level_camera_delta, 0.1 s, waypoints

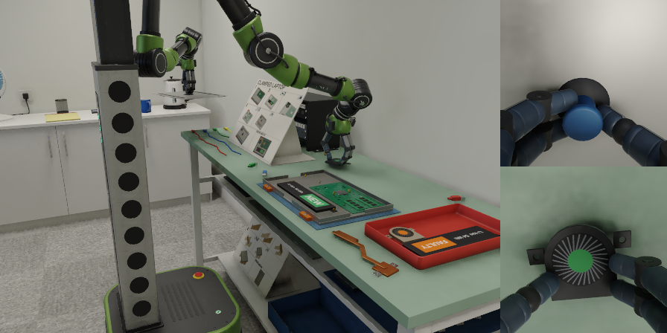R 294 388 1352, 0 100 0, 69 0 -72, 39, tips 0 -28 145, 12 28 147, -12 28 147. L -283 210 1873, 0 100 0, -46 0 89, 11, tips 0 16 144, 12 -13 145, -12 -12 145. Base. Camera 423, 0 30 96, 100 1 0

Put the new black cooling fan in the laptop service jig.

R500499500500500500485t500518494i500486496m500486496 L500499500500501500489t500486495i500515493m500513494 B500501500
